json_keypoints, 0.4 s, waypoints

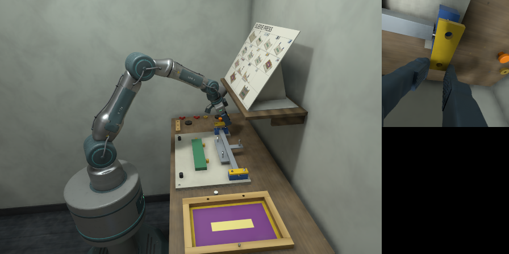R 665 288 896, 42 16 -89, -1 99 17, 28. Base. Camera 404 -854 1491, 4 88 -48, 100 -7 -6
{"arm": {"points": [614.4, 268.9, 1003.3, 665.5, 264.4, 892.2, 665.1, 311.6, 900.4]}, "base": [0.0, 0.0, 0.000]}

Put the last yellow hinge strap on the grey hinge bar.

{"arm": {"points": [612.9, 269.2, 999.7, 664.3, 267.2, 889.2, 663.9, 308.7, 896.4]}, "base": [0.1, 0.0, 0.000]}
